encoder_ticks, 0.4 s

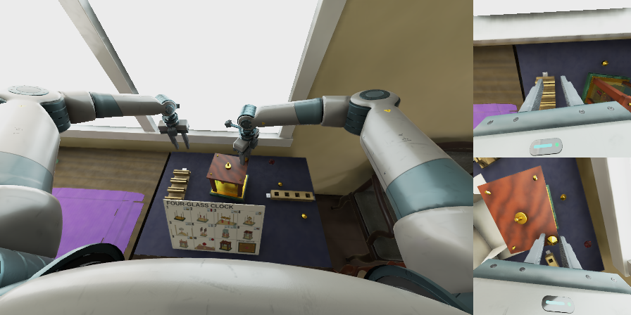R joints 82 15 -105 93 -100 73 -158, 575 -6 1003, 0 0 -100, 85 -52 0, 37. L joints 85 42 -113 83 90 -63 -132, 657 332 977, 0 0 -100, 11 -99 0, 46. Torso joints 920. Base. Camera 131 7 1635, 58 4 -81, 7 -100 0
2976,2219,854,3111,913,2883,253,37,3014,2528,759,2987,3068,1332,541,46,920,0,0,2048

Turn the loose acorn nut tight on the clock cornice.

2965,2221,870,3109,905,2898,502,0,3014,2528,759,2987,3068,1332,541,46,920,0,0,2048
